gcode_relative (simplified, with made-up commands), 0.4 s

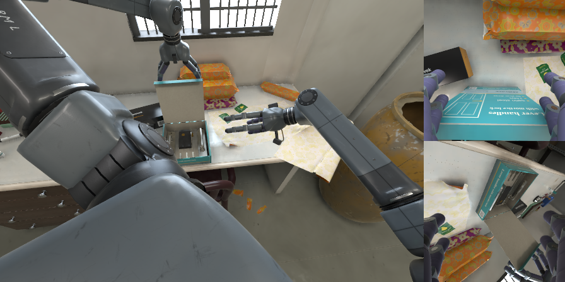R 474 403 933, -45 70 -56, -81 -5 59, 151, tips 22 -87 176, 22 87 176, -22 87 176, -22 -87 176. L 376 719 1020, 10 18 -98, 88 -47 0, 151, tips 22 88 176, 22 -88 176, -22 -88 176, -22 88 176. Camera 94 64 1429, 37 53 -77, 82 -57 0

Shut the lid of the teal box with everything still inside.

T2 G91 G1 X-44.5 Y-82.1 Z-6.2 A1.9 B-0.7 C0.1 S151.3
